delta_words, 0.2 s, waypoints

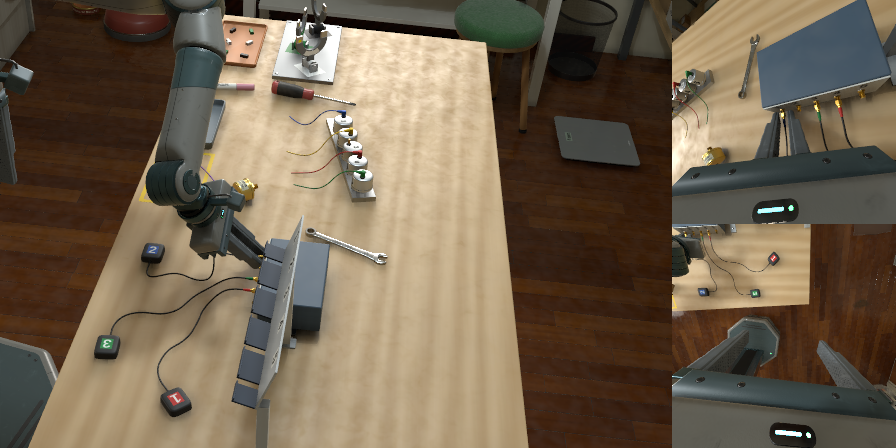R -402 746 927, 0 100 0, -27 0 -96, 128. L -60 1103 1265, 52 81 27, -8 37 -93, 14. Camera 1136, 5 63 78, 100 -8 0

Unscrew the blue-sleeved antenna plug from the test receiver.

R right 0 tipaway 0 L left 2 up 1 tipaway 7 tipright 1 close 14
